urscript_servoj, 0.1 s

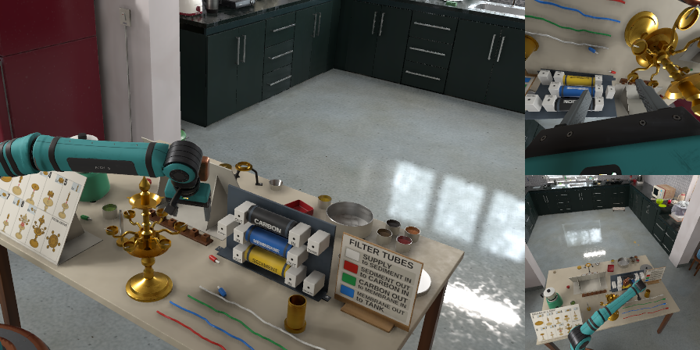R joints 45 10 77 25 94 -88, 617 -418 329, 28 31 -91, -71 70 3, 80. Base. Camera -71 -1615 1173, 54 70 -46, 81 -59 5
servoj([0.7780, 0.1719, 1.3386, 0.4294, 1.6437, -1.5331])
rq_move(70)
set_base([0.000, 0.000, 0.0000])

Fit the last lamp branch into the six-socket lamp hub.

servoj([0.8805, 0.1805, 1.3275, 0.6110, 1.6934, -1.6302])
set_base([0.000, 0.000, -0.0001])
